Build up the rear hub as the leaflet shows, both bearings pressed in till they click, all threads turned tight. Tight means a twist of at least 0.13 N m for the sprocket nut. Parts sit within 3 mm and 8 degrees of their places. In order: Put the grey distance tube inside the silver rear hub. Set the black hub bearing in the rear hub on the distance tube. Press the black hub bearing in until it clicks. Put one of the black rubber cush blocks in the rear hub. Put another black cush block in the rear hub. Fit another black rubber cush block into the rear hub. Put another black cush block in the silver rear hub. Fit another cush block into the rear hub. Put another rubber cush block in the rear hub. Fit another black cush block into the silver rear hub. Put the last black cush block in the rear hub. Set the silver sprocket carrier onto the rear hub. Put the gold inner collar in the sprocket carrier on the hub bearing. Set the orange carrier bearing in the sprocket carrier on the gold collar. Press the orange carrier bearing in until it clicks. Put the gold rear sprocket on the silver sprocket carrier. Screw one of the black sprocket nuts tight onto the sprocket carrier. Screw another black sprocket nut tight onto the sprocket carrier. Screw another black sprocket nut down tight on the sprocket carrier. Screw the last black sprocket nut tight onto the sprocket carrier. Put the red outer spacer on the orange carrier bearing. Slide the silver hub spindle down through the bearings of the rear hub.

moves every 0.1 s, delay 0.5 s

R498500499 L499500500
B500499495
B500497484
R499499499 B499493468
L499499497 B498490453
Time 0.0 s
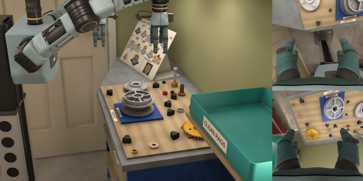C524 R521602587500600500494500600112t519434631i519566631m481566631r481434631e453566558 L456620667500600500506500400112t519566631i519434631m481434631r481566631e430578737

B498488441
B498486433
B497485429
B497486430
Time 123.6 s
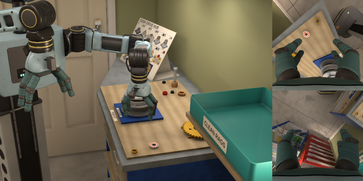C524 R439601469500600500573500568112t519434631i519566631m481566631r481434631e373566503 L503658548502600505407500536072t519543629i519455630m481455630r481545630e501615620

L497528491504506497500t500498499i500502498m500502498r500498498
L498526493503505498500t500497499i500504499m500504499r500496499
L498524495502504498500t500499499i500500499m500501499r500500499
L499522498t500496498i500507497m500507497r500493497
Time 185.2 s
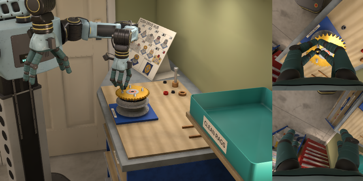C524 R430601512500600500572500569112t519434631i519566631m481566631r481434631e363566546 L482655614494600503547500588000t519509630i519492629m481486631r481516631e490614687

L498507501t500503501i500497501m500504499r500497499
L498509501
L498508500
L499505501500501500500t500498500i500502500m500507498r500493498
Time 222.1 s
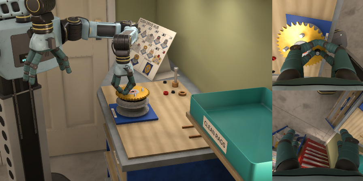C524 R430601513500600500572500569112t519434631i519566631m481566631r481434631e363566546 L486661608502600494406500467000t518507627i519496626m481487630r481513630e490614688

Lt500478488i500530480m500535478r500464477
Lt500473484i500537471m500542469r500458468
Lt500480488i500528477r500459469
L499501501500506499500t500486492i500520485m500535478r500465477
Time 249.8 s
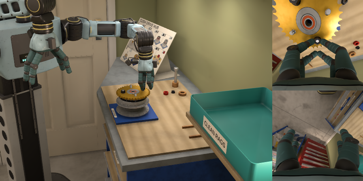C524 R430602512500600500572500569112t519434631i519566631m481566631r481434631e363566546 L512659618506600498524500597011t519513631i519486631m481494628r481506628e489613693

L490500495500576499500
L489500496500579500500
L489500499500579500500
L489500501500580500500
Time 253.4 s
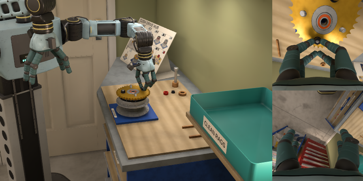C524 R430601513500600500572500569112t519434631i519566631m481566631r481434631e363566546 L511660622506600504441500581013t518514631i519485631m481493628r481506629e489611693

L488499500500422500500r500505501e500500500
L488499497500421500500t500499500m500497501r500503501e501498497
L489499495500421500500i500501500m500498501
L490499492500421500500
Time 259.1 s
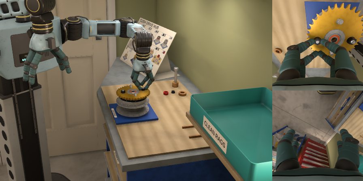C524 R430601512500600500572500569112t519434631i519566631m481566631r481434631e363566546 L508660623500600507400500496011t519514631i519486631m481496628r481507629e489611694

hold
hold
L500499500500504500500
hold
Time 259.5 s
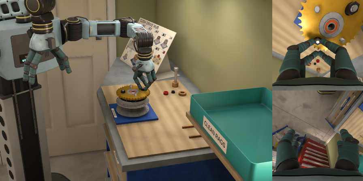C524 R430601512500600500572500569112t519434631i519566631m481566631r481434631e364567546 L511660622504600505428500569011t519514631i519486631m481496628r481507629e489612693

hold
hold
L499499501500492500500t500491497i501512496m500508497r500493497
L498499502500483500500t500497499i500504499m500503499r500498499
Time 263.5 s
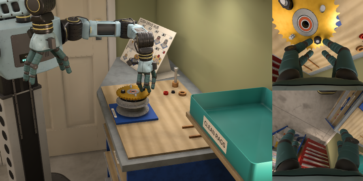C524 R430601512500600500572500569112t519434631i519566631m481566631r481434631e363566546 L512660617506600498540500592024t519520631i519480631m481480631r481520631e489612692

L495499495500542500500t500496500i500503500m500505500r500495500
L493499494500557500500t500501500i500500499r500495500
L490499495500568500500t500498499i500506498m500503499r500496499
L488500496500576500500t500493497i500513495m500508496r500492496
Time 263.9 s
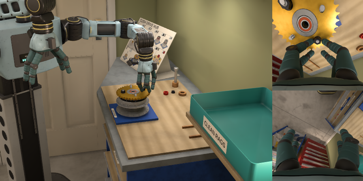C524 R430601512500600500572500569112t519434631i519566631m481566631r481434631e363566546 L512660617506600497545500589016t519516631i519484631m481484631r481516631e489612692

L487500498500580500500t500489495i500519492m500513493r500487493
L487499500500581500500t500489496e500499500
L487499503500582500500i500518492m500509496e500497501
L488499506500582500500
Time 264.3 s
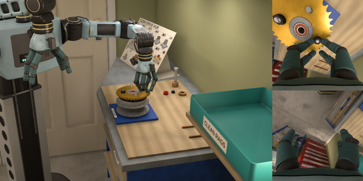C524 R430601512500600500572500569112t519434631i519566631m481566631r481434631e363566546 L511660615503600495584500555016t519516631i519484632m481489631r481511631e489613692

L490499508500582500500
L491499510500582501500
L494499511500582501500
L496499512500582501500
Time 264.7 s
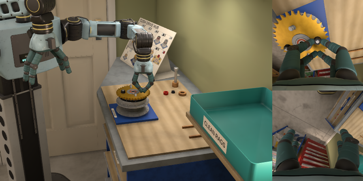C524 R430601512500600500572500569112t519434631i519566631m481566631r481434631e363566545 L507660614498600494596500473012t519514630i519485631m481494628r481506628e489613692

L499499513500582500500
L502499512500582500500
L504499512500582500500
L506499510500582500500
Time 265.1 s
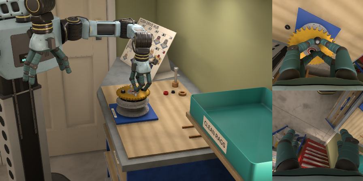C524 R430601512500600500572500569112t519434631i519566631m481566631r481434631e363566545 L504660617494600498541501409012t519514630i519485631m481494628r481506628e489612692

L509499509500582500500e500497501
L510499507500583500500e500497501
L511499504500583500500e501495498
L512499501500582500500
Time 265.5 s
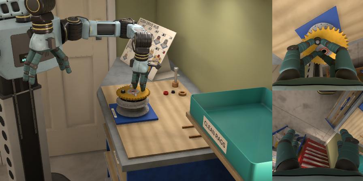C524 R430601512500600500572500569112t519434631i519566631m481566631r481434631e363566545 L504660621494600504456501410012t519514630i519486631m481494628r481506628e489613693

L512499499500582500500
L511499496500581500500
L509499494500575500500
L507499494500566499500
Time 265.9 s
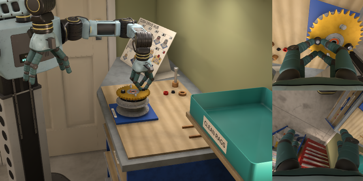C524 R430601513500600500572500569112t519434631i519566631m481566631r481434631e363566546 L507660623499600507403500477012t519514630i519486631m481494628r481506628e489612694

L504499495500546499500
hold
L500499499500511500500
hold
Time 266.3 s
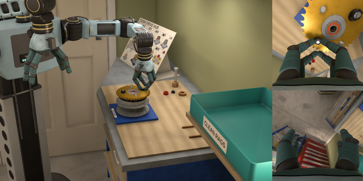C524 R430601512500600500572500569112t519434631i519566631m481566631r481434631e363566546 L511660622504600506419500559012t519515631i519486631m481494628r481506628e489611693

hold
hold
L499498501500493500500t500492497i500513495m500506497r500494497
L498497502500484500500t500497499i500504499m500502499r500498499
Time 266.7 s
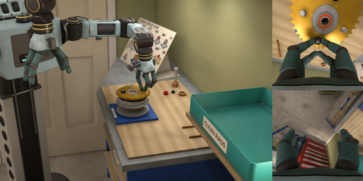C524 R430601512500600500572500569112t519434631i519566631m481566631r481434631e363566546 L512660621506600504448500586012t519515631i519486631m481494628r481506628e489612693

L496497504500467500500t500501500i500499500m500499500r500501500
L493498505500450499500t500503500i500497500m500497500r500503500
L490498506500436499500t500505500i500495500m500495500r500505500
L488499505500427499500
L487499503500423500500e500500500
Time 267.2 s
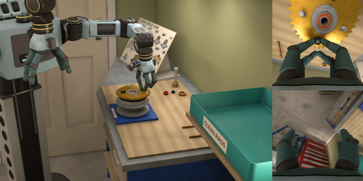C524 R430601512500600500572500569112t519434631i519566631m481566631r481434631e363566546 L512660621506600504447500585012t519515631i519486631m481494628r481506628e489612693

L487500501500420500500t500499500i500498500m500494501r500506501e500500500
L487499498500420500500t500499500m500493502r500507502e501498497
L488499496500419500500m500493502r500507502
L489499494500419500500m500495502r500505502
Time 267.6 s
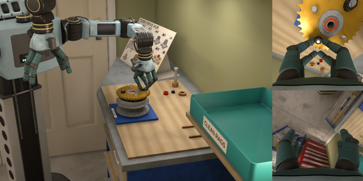C524 R430601512500600500572500569112t519434631i519566631m481566631r481434631e363566546 L510660623504600506412500547020t519519631i519483631m481490628r481509628e489612693

L490499492500419500500
L492499490500419500500m500498501r500502501
L494500489500419500500
L497500488500419500500r500501500
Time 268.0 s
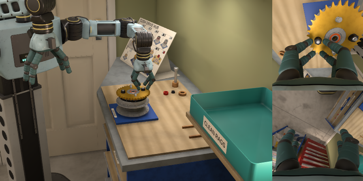C524 R430601513500600500572500569112t519434631i519566631m481566631r481434631e363566545 L506660623498600507406500465023t519520631i519481631m481484629r481515630e489612693

L500499488500419500500
L503499489500419500500
L505499490500419500500e501498497
L507499492500419500500
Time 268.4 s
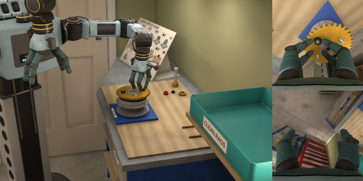C524 R430601512500600500572500569112t519434631i519566631m481566631r481434631e363566546 L504660620494600503466500406023t519520631i519480631m481481631r481519631e489612693

L508499494500419499500
L509499496500419499500
L510499498500420500500
L511499501500420500500
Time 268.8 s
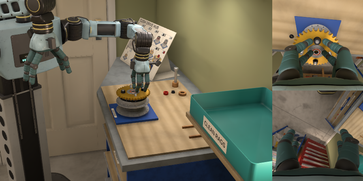C524 R430601512500600500572500569112t519434631i519566631m481566631r481434631e363566546 L504660616494600497550500413023t519520631i519480631m481480631r481520631e489613692

L511499503500419500500
L509499506500419499500
L508500508500420499500
L505500509500426499500e500498501
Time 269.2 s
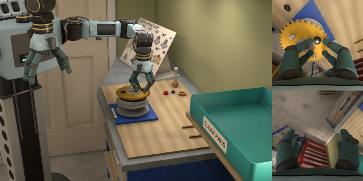C524 R430601512500600500572500569112t519434631i519566631m481566631r481434631e363566546 L507660614499600494598500482023t519520631i519480631m481480631r481520631e489612692

L504501509500435500500
L502501506500455500500
hold
L499500502500489500500
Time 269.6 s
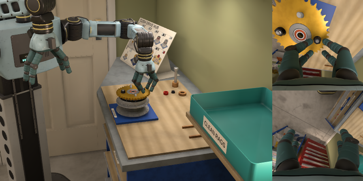C524 R430601512500600500572500569112t519434631i519566631m481566631r481434631e363566546 L511660615504600495578500563023t519520631i519480631m481480631r481520631e489613692

hold
hold
L498499500
hold
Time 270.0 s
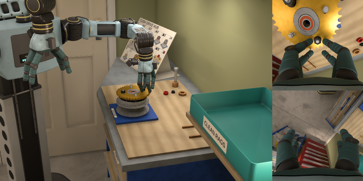C524 R430601512500600500572500569112t519434631i519566631m481566631r481434631e363566546 L513660618506600499524500597023t519520631i519480631m481480631r481520631e489612692

Lt500495500i500505500m500505500r500495500
L499499500500502499500
L499499500500505499500i500505500m500505500r500495500
L498499498500514500500i500505500m500505500r500495500
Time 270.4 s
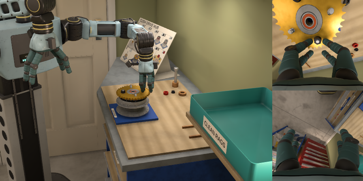C524 R430601513500600500572500569112t519434631i519566631m481566631r481434631e363566546 L513660618506600499518500598023t519520631i519480631m481480631r481520631e489612692

L497499497500524500500t500501500i500501500m500505500r500495500
L496499494500540500500t500498499i500503498m500502499r500498499
L494500493500555500500t500494498i500509496m500507497r500493497
L492499493500566500500t500490496i500515493m500512494r500488494
L490499494500573500500t499489496i500517493m500513494r500487494
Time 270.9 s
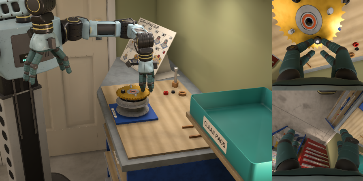C524 R430601512500600500572500569112t519434631i519566631m481566631r481434631e363566546 L513660618507600499523500597015t519516631i519484632m481486631r481515631e489612692

L489499495500577500500
L488499497500579500500
L487499499500579500500e501497497
L487499502500579500500
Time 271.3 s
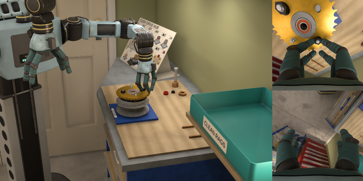C524 R430601512500600500572500569112t519434631i519566631m481566631r481434631e363566546 L511660616505600496567500574013t519515631i519486631m481492629r481508629e489613692

L488499504500579501500
L489499507500579501500
L491499509500580501500
L493499510500580500500
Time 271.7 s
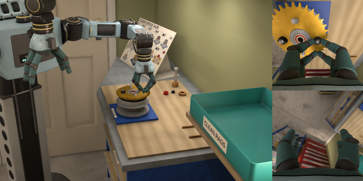C524 R430601512500600500572500569112t519434631i519566631m481566631r481434631e363566546 L508661614500600494600500501012t518514630i519486631m481494628r481506628e489613692

L495499511500580500500
L497499512500579500500
L500499512500579500500
L503499512500579500500
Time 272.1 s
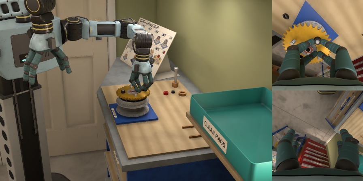C524 R430601512500600500572500569112t519434631i519566631m481566631r481434631e363566546 L504661616495600496567501426012t518514630i519486631m481494628r481506628e489613692

L505499511500579500500e500497501
L507499509500579500500e500496501
L509499508500580500500
L510499506500580500500
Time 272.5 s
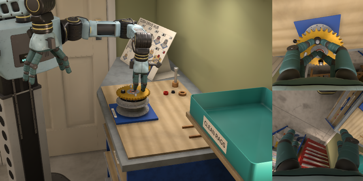C524 R430601512500600500572500569112t519434631i519566631m481566631r481434631e363566546 L503661619494600501488501401012t518514630i519486631m481494628r481506628e489613693

L511499503500580500500t501490496i499516493
L511499500500579500500i499516493
L511499498500579500500i498516493
L510499496500578500500i498516493
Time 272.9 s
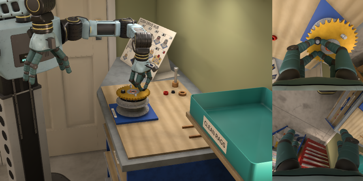C524 R430601513500600500572500569112t519434631i519566631m481566631r481434631e363566546 L505661622497600506418500443012t518514630i519486631m481494628r481506628e489612693

L509499494500573500500i498516493
L506499493500564500500i498516493
L504499495500544499500i498516493
L501499497500525499500i498516494
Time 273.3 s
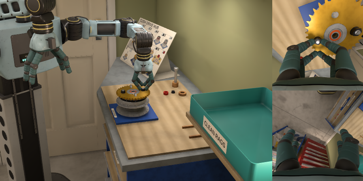C524 R430601513500600500572500569112t519434631i519566631m481566631r481434631e363566545 L509661623502600506403500524012t519514630i519486631m481494628r481506628e489612694

Li498516494
Li498516494
Li498516493
Li498515493
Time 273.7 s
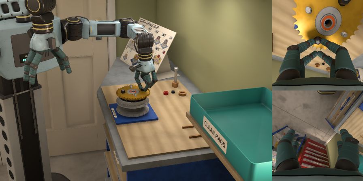C524 R430601513500600500572500569112t519434631i519566631m481566631r481434631e363566545 L512661621505600504442500581012t519514631i519486630m481494628r481506628e489612693

L499499500500499500500t500492497i499512495m500506497r500494497
L498498501500493500500t500497499i500504499m500502499r500498499
L497497502500484500500t500501500i500499500m500499500r500501500
L495497504500467500500t500503500i500497500m500497500r500503500e501496498
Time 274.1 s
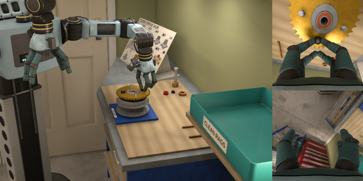C524 R430601513500600500572500569112t519434631i519566631m481566631r481434631e363566545 L512661621506600503450500586012t519514631i519486631m481494628r481506628e489612693

L493497505500451500500t500504500i500495500m500495500r500505500
L491498505500437500500
L489498505500428500500m500494501r500506501
L488499503500424500500i500498500m500493502r500507502
L487499502500421500500m500493502r500507502
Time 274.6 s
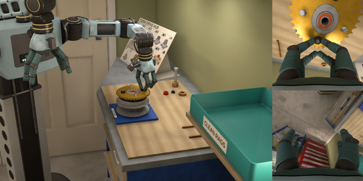C524 R430601512500600500572500569112t519434631i519566631m481566631r481434631e363566545 L512660621506600504442500581014t519516631i519485631m481493628r481507628e489612693

L487499499500420500500m500494502r500506502
L488499496500420500500
L489500494500420500500
L490500492500420500500e501499497
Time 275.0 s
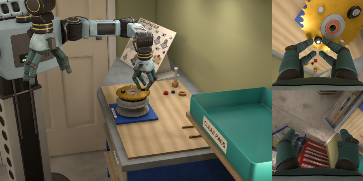C524 R430601512500600500572500569112t519434631i519566631m481566631r481434631e363566546 L509660623502600506404500529022t519519631i519481631m481488629r481512629e489612693

L492499490500420500500m500499500r500501500
L495499489500420500500
L497499489500420500500
L499499489500420500500
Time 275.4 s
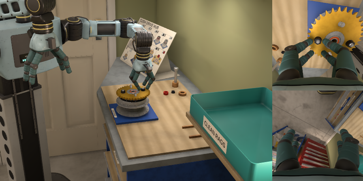C524 R430601513500600500572500569112t519434631i519566631m481566631r481434631e363566546 L506660622497600506415500447023t519520631i519480631m481481631r481519631e489612693

L502499489500420500500
L504499490500420500500
L506499491500420500500
L508499493500420500500e501498497
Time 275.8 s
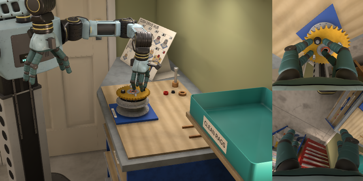C524 R430601512500600500572500569112t519434631i519566631m481566631r481434631e363566546 L504660619494600501484500401023t519520631i519480631m481481631r481520631e489612693

L510500495500420500500
L511499498500420499500
L510499501500420499500
L510499503500420499500
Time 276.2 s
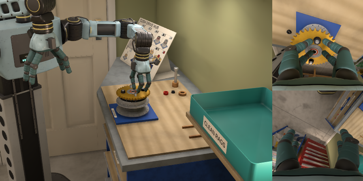C524 R430601512500600500572500569112t519434631i519566631m481566631r481434631e363566546 L505660615495600496572500431023t519520631i519480631m481480631r481520631e489613692

L509499505500420500500
L508500507499421500500
L506501508500426500500
L504501508500436499500
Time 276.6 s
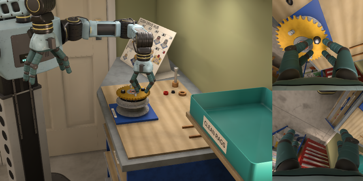C524 R430601512500600500572500569112t519434631i519566631m481566631r481434631e363566546 L508660614500600494600500498023t519520631i519480631m481480631r481520631e489612692

L502501506500455499500
hold
L499500502
hold
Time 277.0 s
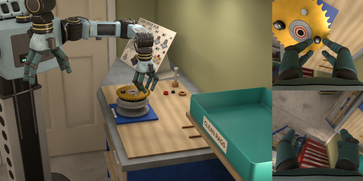C524 R430601512500600500572500569112t519434631i519566631m481566631r481434631e363566546 L511660616505600496567500574023t519520631i519480631m481480631r481520631e489613692

hold
hold
Lt499496500i500505500m500504500r500496500
L498501500
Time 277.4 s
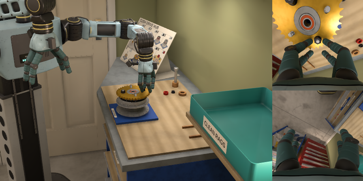C524 R430601512500600500572500569112t519434631i519566631m481566631r481434631e363566546 L513660617507600498526500597023t519520631i519480631m481480631r481520631e489613692

Lt500496500i500505500m500504500r500496500
L498501500500501500500t500496500i500505500m500504500r500496500
L498501500500505500500t500501500i500505500m500504500r500496500
L498501499500513500500t500501500i500502500m500504500r500496500
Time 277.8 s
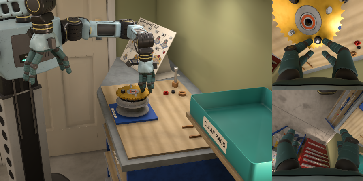C524 R430601512500600500572500569112t519434631i519566631m481566631r481434631e363566546 L513660618507600499524500597022t519519631i519481631m481481631r481519631e489613692

L497501496500529500500i500500499m500504500r500496500e501497497
L495501495500546500500t500495498i500507497m500505498r500496498
L493501494500562500500t500488496i500517493m500514494r500487494
L491500493500572500500t500482493i500526487m500522488r500479488
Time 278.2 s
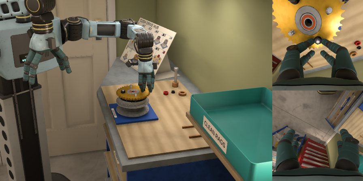C524 R430601513500600500572500569112t519434631i519566631m481566631r481434631e363566546 L512660617507600498525500597015t519516631i519485631m481486631r481514631e489613692

L489500494500578500500t500483492i500527486m500520488r500480488
L488500496500581500500t500483493i500527486r500482490
L487500498500582500500m500517490
L487500501500583500500
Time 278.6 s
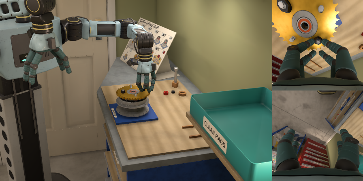C524 R430601512500600500572500569112t519434631i519566631m481566631r481434631e363566546 L511661616505600496568500573012t519515630i519486630m481494628r481507628e489613692

L488500504499583500500
L489500506499583500500e500497501
L490500509500583500500
L492500510500583500500
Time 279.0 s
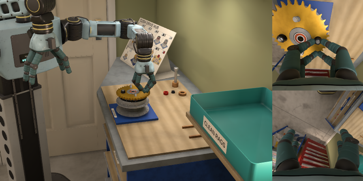C524 R430602512500600500572500569112t519434631i519566631m481566631r481434631e363566546 L508661614500600494600500507011t519514630i519487630m481495628r481506628e489613692

L495500511500583500500
L497500512500583501500
L500500512500583501500
L503500512500583501500
